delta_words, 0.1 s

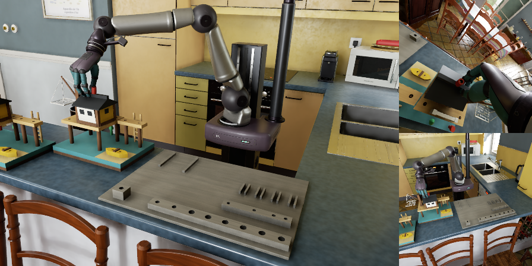R -367 280 1064, -1 100 0, -46 -1 -89, 6, tips 14 36 124, 24 57 126, 6 58 125, -10 43 56, -22 42 51. Base. Camera 496, 1 36 93, 100 -3 0

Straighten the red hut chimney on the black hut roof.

R right 1 down 1 near 2 cw 2 close 6t503520492i498489496m499491496r500500500l501499501 B500500500
